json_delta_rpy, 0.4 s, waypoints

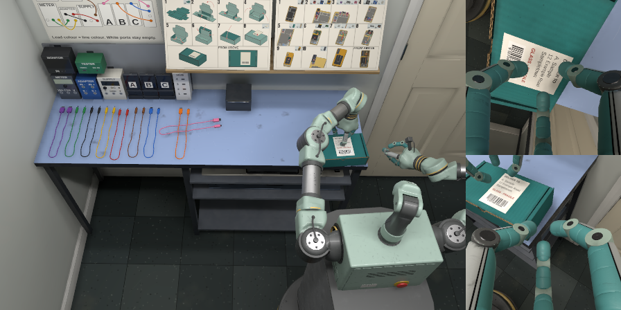R 503 -198 935, 76 42 -50, 21 -88 -43, 20, tips 0 -18 146, 16 9 146, -16 9 147. L 604 -33 907, 0 0 -100, 65 76 1, 41, tips 0 28 147, 25 -14 147, -24 -14 146. Base. Camera -507 485 2421, 57 -3 -82, -6 -100 -1

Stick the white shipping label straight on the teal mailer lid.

{"right": {"position": {"x": 0.5, "y": 2.4, "z": 0.6}, "thumb": {"thumb_x": 0.0, "thumb_y": 0.1, "thumb_z": 0.0}, "index": {"index_x": 0.0, "index_y": 0.1, "index_z": 0.0}, "middle": {"middle_x": 0.0, "middle_y": -0.1, "middle_z": -0.1}}, "left": {"position": {"x": -44.7, "y": 97.6, "z": 86.4}, "rotation": {"roll": -0.1, "pitch": 0.2, "yaw": 0.0}, "thumb": {"thumb_x": 0.0, "thumb_y": -0.1, "thumb_z": 0.4}, "index": {"index_x": 0.1, "index_y": -0.4, "index_z": -0.1}, "middle": {"middle_x": 0.0, "middle_y": -0.5, "middle_z": 0.6}}}
